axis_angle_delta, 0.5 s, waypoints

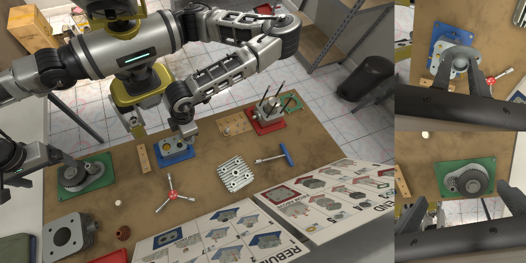R 283 -349 225, 0 0 -100, 0 -100 0, 110. L 319 46 159, 0 1 -100, 100 -5 0, 26. Base. Camera 590 -49 736, -40 21 -89, 47 88 -1

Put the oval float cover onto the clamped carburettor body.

right position: 0.0 0.0 0.0; rotation: 0.73 -0.67 -0.17 0.1
left position: -3.0 -7.5 -5.1; rotation: -0.03 0.01 -1.00 23.2; gripper: 1.6
base: 0.0 0.0 0.0
